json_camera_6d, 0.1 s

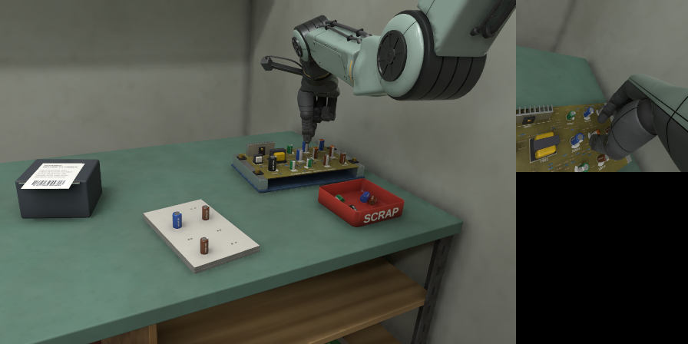R 123 -92 1031, -4 91 42, 34 -38 86, 12, tips 20 34 148, 21 78 150, 8 52 86, -13 49 78. Camera 1177, 5 -92 -38
{"arm": {"position": [0.123, -0.092, 1.031], "rotation": [-0.941, -0.172, 0.293, 0.338, -0.383, 0.860], "gripper": 0.012, "thumb": [0.020, 0.034, 0.148], "index": [0.021, 0.078, 0.150], "middle": [0.008, 0.052, 0.086], "ring": [-0.013, 0.049, 0.078]}}

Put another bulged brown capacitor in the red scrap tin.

{"arm": {"position": [0.140, -0.073, 1.047], "rotation": [-0.971, -0.135, 0.199, 0.237, -0.399, 0.885], "gripper": 0.011, "thumb": [0.020, 0.034, 0.148], "index": [0.021, 0.078, 0.149], "middle": [0.008, 0.052, 0.089], "ring": [-0.013, 0.049, 0.079]}}
